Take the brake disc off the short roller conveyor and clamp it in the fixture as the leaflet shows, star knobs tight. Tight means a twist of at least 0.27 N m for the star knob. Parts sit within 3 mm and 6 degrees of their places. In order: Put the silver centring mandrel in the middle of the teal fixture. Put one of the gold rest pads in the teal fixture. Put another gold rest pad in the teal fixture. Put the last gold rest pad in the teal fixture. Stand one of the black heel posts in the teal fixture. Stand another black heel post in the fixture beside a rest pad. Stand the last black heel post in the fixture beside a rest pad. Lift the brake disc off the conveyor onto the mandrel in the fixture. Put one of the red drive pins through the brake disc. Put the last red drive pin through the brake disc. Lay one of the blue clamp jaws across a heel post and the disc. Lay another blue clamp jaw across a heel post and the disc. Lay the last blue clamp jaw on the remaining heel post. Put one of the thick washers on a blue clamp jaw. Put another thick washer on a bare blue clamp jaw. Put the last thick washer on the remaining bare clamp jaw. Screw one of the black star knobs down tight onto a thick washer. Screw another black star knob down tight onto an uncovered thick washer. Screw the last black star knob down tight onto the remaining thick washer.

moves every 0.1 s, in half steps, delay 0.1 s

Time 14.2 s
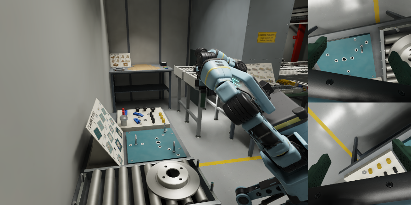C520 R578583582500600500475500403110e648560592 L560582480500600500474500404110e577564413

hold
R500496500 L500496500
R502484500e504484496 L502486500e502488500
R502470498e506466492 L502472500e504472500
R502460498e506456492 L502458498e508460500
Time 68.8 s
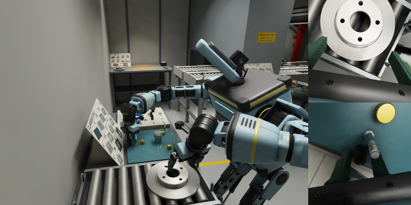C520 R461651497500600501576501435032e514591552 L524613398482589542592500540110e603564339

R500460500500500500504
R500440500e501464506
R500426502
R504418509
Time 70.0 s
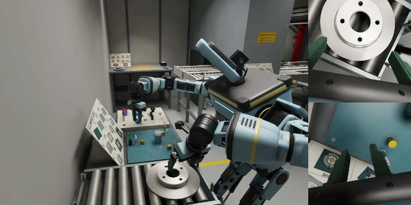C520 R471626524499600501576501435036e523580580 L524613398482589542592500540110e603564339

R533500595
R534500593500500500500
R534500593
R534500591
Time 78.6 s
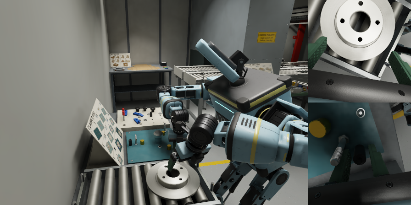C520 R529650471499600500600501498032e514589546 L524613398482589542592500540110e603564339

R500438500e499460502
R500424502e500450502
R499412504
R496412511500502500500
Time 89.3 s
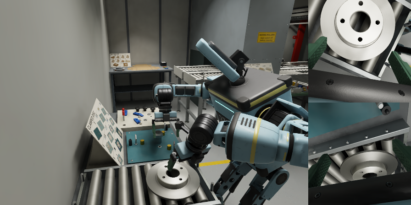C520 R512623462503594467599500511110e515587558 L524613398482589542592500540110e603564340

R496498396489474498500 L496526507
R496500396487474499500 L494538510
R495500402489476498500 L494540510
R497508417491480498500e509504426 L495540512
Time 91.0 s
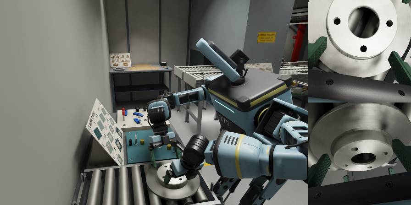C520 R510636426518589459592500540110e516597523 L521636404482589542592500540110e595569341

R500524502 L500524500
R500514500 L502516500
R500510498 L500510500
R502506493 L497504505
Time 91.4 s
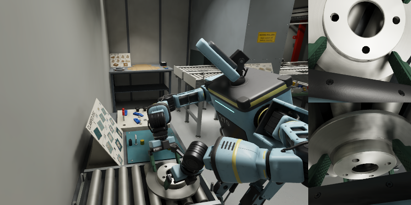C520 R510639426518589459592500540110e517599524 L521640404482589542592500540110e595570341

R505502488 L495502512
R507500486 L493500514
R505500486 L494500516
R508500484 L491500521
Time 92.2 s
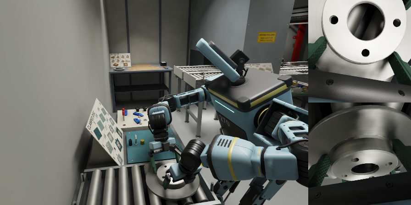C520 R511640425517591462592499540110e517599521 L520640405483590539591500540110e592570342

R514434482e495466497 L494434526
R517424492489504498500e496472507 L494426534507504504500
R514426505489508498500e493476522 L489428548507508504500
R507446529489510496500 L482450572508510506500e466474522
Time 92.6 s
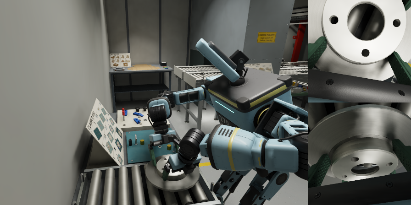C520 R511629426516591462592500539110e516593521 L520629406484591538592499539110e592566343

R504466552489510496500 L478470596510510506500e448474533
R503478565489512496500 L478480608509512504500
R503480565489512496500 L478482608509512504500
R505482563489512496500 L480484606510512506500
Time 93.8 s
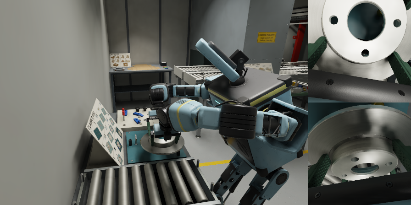C520 R505626480506591459599500514110e520593573 L509626459496591541599498514110e558557374

R499484564489510498500 L483482609510512506500
R499484564490510500500 L483482609511512504500
R496484563490510500500 L484482607511510504500e469510575
R497486558490510500500 L486482604511510504500e474508574
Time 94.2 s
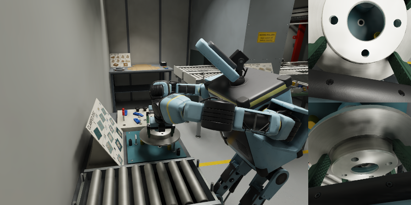C520 R503625499502591459600500505110e529593589 L505626478499591541600498505110e549560389

R498488554490510500500 L486486598511510504500
R500504535490506500500 L492500580511508504500
R501518512490504500500 L495514559
R502522493 L499518537511502504500
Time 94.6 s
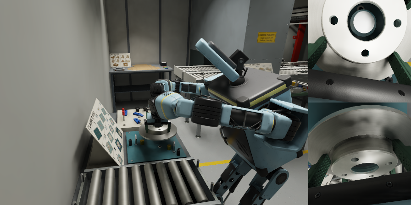C520 R502628513499591458600500498110e539593601 L503629492502591541600498498110e544563404

R504518483e505504505 L502514526
R505510478 L504506524
R506500480 L504498524
R506492480
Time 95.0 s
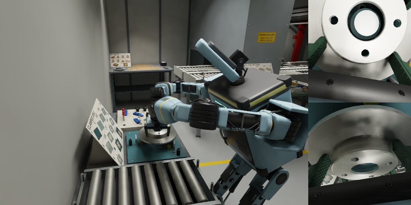C520 R501634514499591458600500497110e541594603 L502635493502591541600498498110e543568406

R505488478 L504484524
hold
hold
R507492480 L506488525
R510500481 L508496525
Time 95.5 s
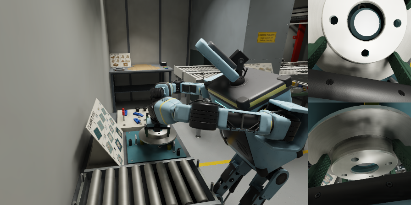C520 R501635514499591458600500497110e542594603 L502636493502591541600499498110e543568406

R510508481 L508502525
R507512480 L506504525
R506512480 L506504523
R505508478 L504502524
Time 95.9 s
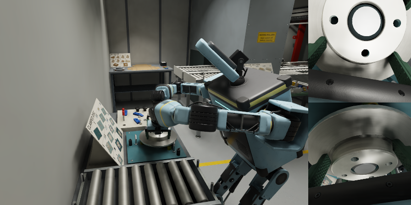C520 R502640514499591458600500497110e543596603 L503640493502591541600499498110e542570407

R505500478 L504498524
R506494480 L504492524
hold
hold
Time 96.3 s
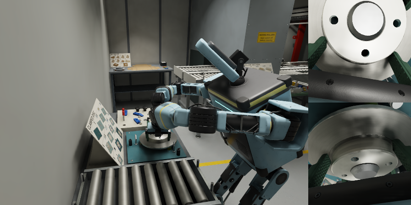C520 R502643514498591458600500497110e543597603 L503643493502591542600499498110e542572407

R503492485494498499500 L502488518507500502500
R502494489496498499500 L501492512505500503500
R501496494498500499500 L499494506502500501500
R500498500 L500498500502500501500
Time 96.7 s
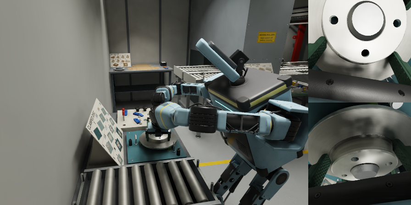C520 R502643514498591459600501497110e543597603 L503643493502591541600499498110e542571407

R499498506498500499500 L498498492502500501500
R499492515 L499494486
R499476515 L501476485
R500454510500502500500 L500454490e508466490
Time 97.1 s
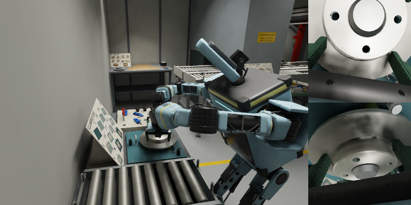C520 R502642517499591458600500497110e544596604 L503642491501591541600500498110e542571406

R497434513504508501500 L501434487498500500500e511452493
R491422523508514500460 L503422479494500501500e513452487
R470434546512524497460e498482500 L510426455492500500500e521454466
R448458566516532496460e503476505 L518440430489500498500e527454450
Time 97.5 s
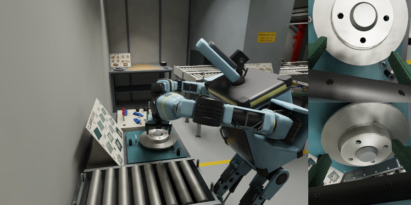C520 R499626523495593463599500486093e544591605 L504626485500592538600500498110e546560400

R437480579518534496460 L524458412487500499500e532460437
R431496582518534496460 L529474405488500501500e537468430
R430506585517534494470 L532484400487500499500e540476427
R430506585517534494500 L532482400487500499500e543476432
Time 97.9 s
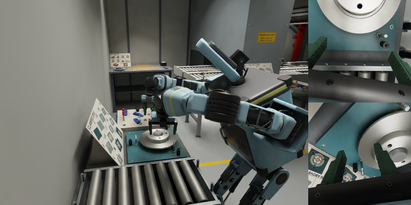C520 R487624539491597476593499464043e544588606 L509620467500595531600501498110e552554389

R431504582515534494500 L530482400487500499500e546478435
R434504584515534492500 L530482400487500499500e549482437
R433504582516534490500 L530482400487500499500e551486438
R433506580516534490500 L532484400487500499500e554488442
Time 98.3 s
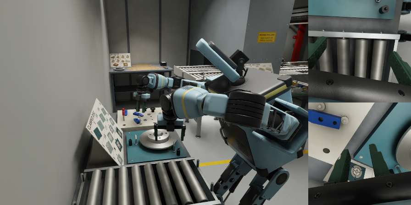C520 R472624557493599488580499441035e541587603 L516615445500598522600500498110e562549374

R443506569514532490500 L532484400487500499500e556492443
R454504558510528491500 L530482402487502499500e557494447
R465502543509520494500 L530482400487502499500e558498451
R476502528507512496500 L530482400487500499500
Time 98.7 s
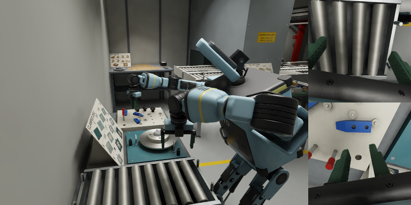C520 R460625573500600498564499423035e533585594 L523611420500599512600500497110e578547359

R487500513504506499500 L530482402487500499500e557522447
L529482407488500501500
L525486416490500500500
L521488431491500498500e539520472
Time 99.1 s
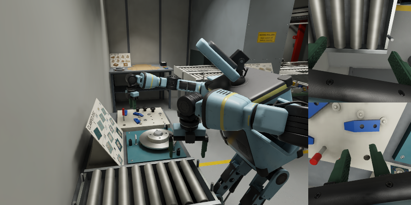C520 R458625574501600500562499421035e531585593 L529608402499600505600501498110e587551350

L513490452494500499500e524522480
L509494467496500499500e515518486
hold
L501500496
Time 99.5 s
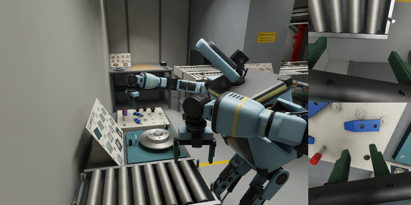C520 R458625574501600500562500421035e531585593 L532606392500600501600500498110e594555345

L500498500498500500500
hold
hold
B499497502
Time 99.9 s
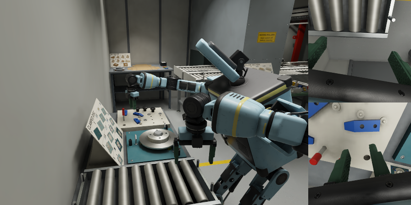C520 R458625574501600500562500421035e531585593 L532606392500600500600500498110e594555345

B498491506
B497484511
B495479516
B494474519
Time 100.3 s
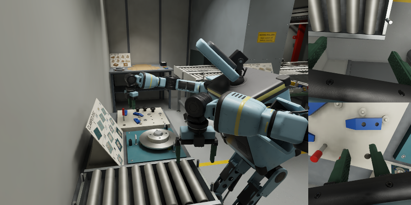C520 R456625575501600500563500423035e529585595 L534606394500600500600500500110e597555349

B494470521
B493467523
B493466524
B493466524
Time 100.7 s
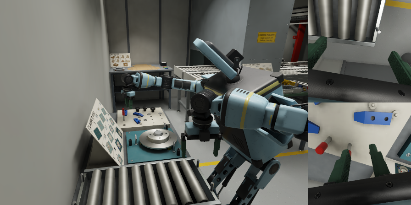C520 R450625578501600500569500427035e522585602 L540606402500600500600500507110e605555360

B494468524
B494470522
B494473519
B495477517
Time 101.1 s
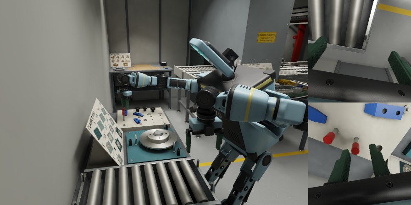C520 R443625580501600500574500433035e512585610 L546606412500600500599500515110e615555377

B497483513
B498489508
hold
hold
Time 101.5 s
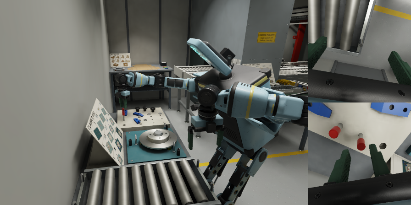C520 R440625580501600500576499435035e508585612 L548606415500600500598500517110e618555382

hold
hold
hold
R498520500
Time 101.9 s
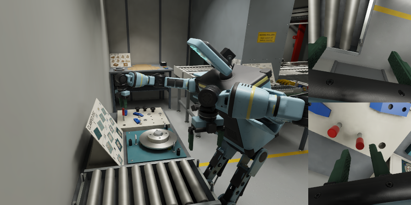C520 R440625580501600500576500435035e508585612 L548606415500600500599500517110e618555382

R496538496
R496546496
R498544498
R500534500
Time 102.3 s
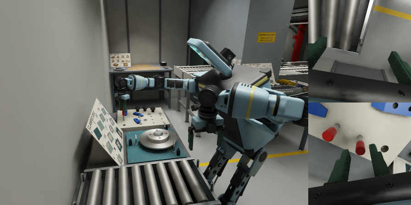C520 R439633579501600500576500435035e508588612 L548606415500600500599500517110e618555382

R500522500
R500512500
R500508500
hold
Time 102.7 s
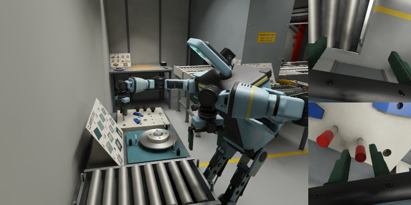C520 R439638579501600500576500435035e508590612 L548606415500600500599500517110e618555382

hold
R500500500500500502473
hold
hold
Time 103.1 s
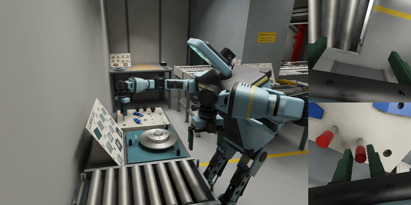C520 R439638579500600500576500435019e508590613 L548606415500600500599500517110e618555382

hold
R500496500
R500480500
R500462498
R502442498500498500500
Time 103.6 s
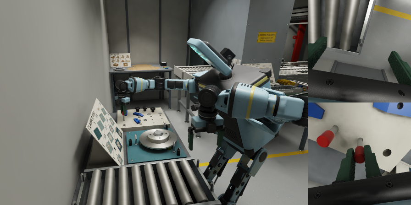C520 R439636579500600500576500435017e508590613 L548606415500600500599500517110e618555382

R504426494500494500500
R515418477500490500500e496462494
R530420459500486498500e498464494
R546436442500486498500
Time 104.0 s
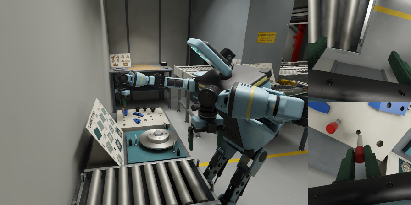C520 R441621577499600500579500438017e508584612 L548606415500600500599500517110e618555382

R553458428500486500500
R557476422500484500500
R561486420500484498500e496488488
R561496418500486498500e495484486
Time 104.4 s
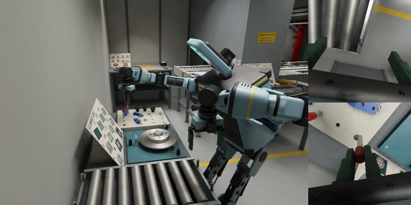C520 R452611562499600500585501448017e507581610 L548606415500600500599500517110e618555382

R561500418498486500500e491492480
R563502418498484498500e491490476
R561498418500484498500e489478466
R561498418500486500500
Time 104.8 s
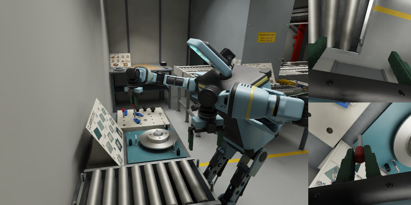C520 R466610544500600500591500458017e505578606 L548606415500600500599500517110e618555382

R561502418500486500500
R561500418498484500500
R563500418498484498500
R561498418500484498500e488490440
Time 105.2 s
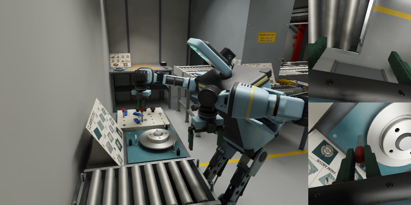C520 R479610526499600500595501469017e502576596 L548606415500600500599500517110e618555382

R561498418500484500500e490486434
R561500418500486500500e491494430
R561504420500486500500e495494428
R555504426498486500500
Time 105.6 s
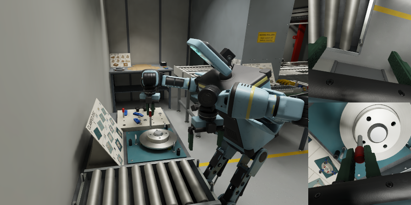C520 R494610505499600501598501482017e500574577 L548606415500600500599500517110e618555382

R548508436498488500500
R532516457500492500500
R519516473500494500500
R508516488
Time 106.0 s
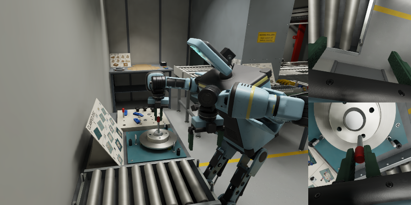C520 R503612493499600500599501489017e500574568 L548606415500600500599500517110e618555382

R502512498
hold
R500502500
R500500500
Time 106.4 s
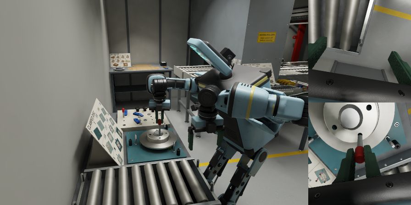C520 R504615492499600500600501490017e500576567 L548606415500600500599500517110e618555382

hold
R500502500
R500514500
R500526500
R498536500
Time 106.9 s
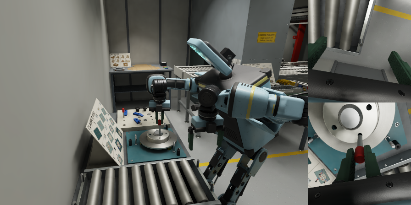C520 R504616492499600500600501490017e500577567 L548606415500600500599500517110e618555382

R500544500
R500546500
R500544500e498518504
R500542500e498516506
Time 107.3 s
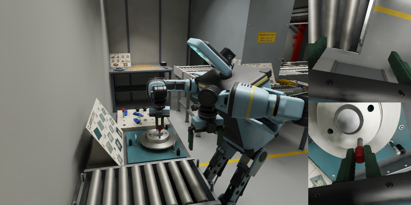C520 R504625492499600500600501490017e499582568 L548606415500600500599500517110e618555382

R500540502e500518504
R500534500
R500526500
R500518500
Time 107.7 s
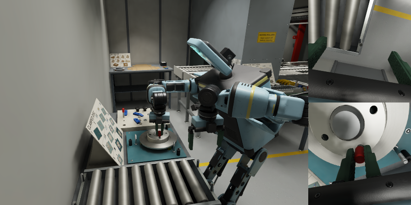C520 R504635492499600500600501490017e499586568 L548606415500600500599500517110e618555382

R500508500
R500504500
hold
hold
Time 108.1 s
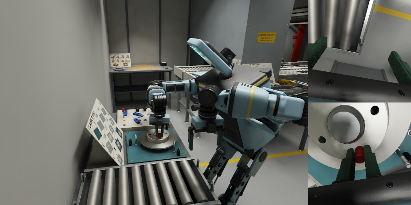C520 R504637492499600500600501490017e499587568 L548606415500600500599500517110e618555382

R500502500500500500513
hold
hold
hold
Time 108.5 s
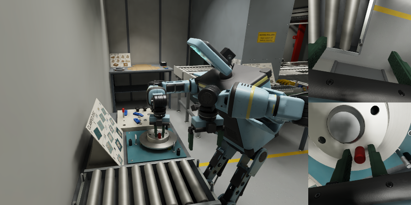C520 R504637492499600500600501490030e499587568 L548606415500600500599500517110e618555382

R500488500
R500468500
R500446502500500500504
R498428504500502500500
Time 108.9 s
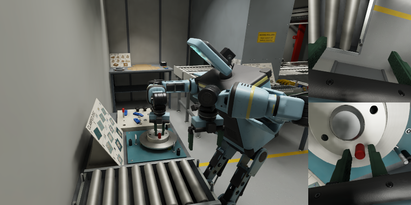C520 R504632492499600500600501490034e499585568 L548606415500600500599500517110e618555382

R483434525500506500500
R460460558500510500500e498480556
R445484582500514498500e501490578
R441494588500514498500
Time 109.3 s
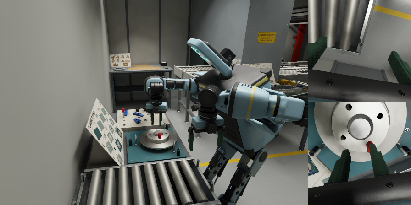C520 R498621500499600500599501485034e499579574 L548606415500600500599500517110e618555382

R443496586500514500500
R443502586502516500500
R443500586502516500500
R441500588500514500500e519500567
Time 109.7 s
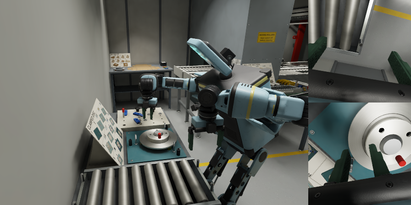C520 R485620520500600500596500473034e501580592 L548606415500600500599500517110e618555382

R441500588500514500500e520498563
R443500586500514500500e520498553
R443502586502516502500
R441500586502516502500
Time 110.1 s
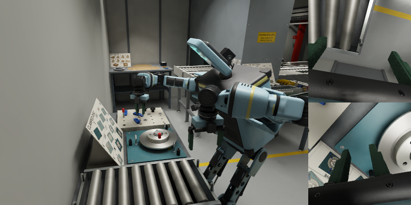C520 R472620540500600500593500463034e505580606 L548606415500600500599500517110e618555382

R443502586500514500500
R441500588500514500500
R441500586500514500500
R443500584500516500500
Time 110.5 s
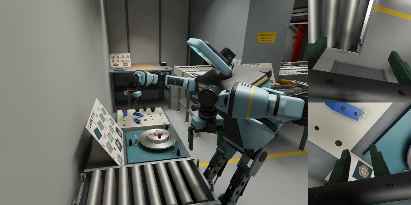C520 R460620559500600500588500452034e510581615 L548606415500600500599500517110e618555382

R443500586502516502500e509494516
R441502588502514502500e506492510
R443502586500514500500e500496500
R443504584500514500500e496496492
